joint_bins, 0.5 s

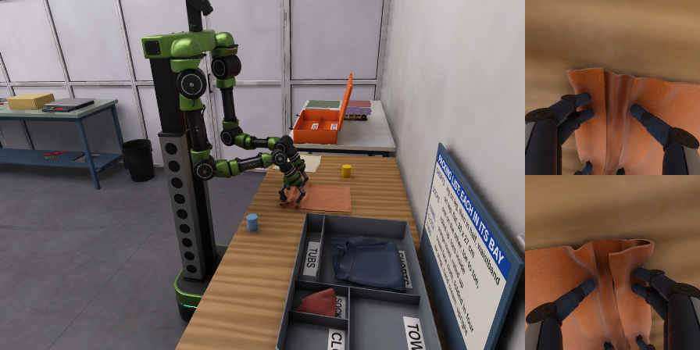R joints -23 -5 102 -13 -63 -151, 461 -70 21, -6 8 -100, -100 4 6, 51, tips 0 -33 144, 12 38 146, -12 33 146. L joints -21 -6 103 -12 -62 -153, 458 83 21, -6 -7 -100, 100 3 -6, 51, tips 0 33 144, 12 -37 146, -12 -32 146. Torso joints 678. Base. Camera 684 -1526 849, -22 88 -42, 97 22 -5

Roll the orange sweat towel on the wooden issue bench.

127 126 130 126 130 130 74 128 128 129 128 125 127 128 125 129 128 127 129 128 128 128 76 128 128 129 128 132 128 128 132 128 128 128 128 128
